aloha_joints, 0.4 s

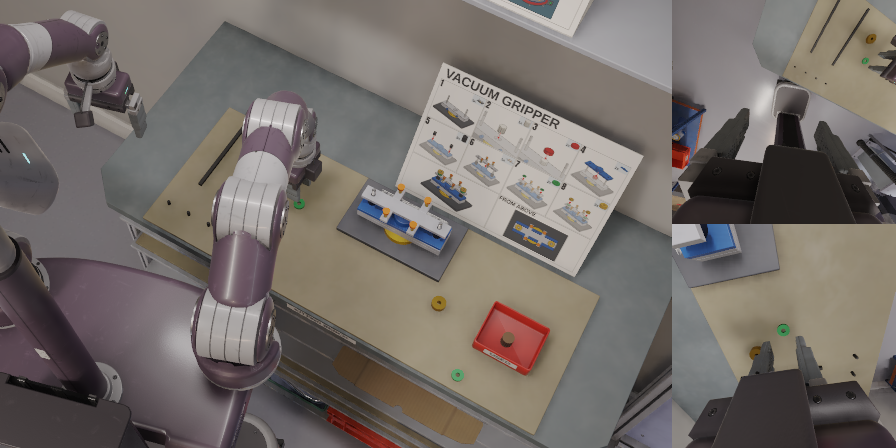R joints -4 56 32 62 -1 30 110, 516 -155 82, -1 -1 -100, -97 26 1, 34. L joints -8 1 28 102 0 49 8, 397 144 370, 0 0 -100, 0 -100 0, 94. Torso joints 920. Base. Camera -349 -407 1627, 46 9 -88, 25 -97 3
[-0.134, 0.009, 0.492, 1.781, 0.004, 0.852, 0.131, 1.00, -0.077, 0.979, 0.551, 1.090, -0.016, 0.529, 1.923, 0.36, 0.920, 0.000, 0.000, 0.000]

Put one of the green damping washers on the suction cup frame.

[-0.134, 0.008, 0.493, 1.782, 0.005, 0.852, 0.130, 1.00, -0.077, 1.050, 0.549, 1.044, -0.008, 0.498, 1.915, 0.36, 0.920, 0.000, 0.000, 0.000]
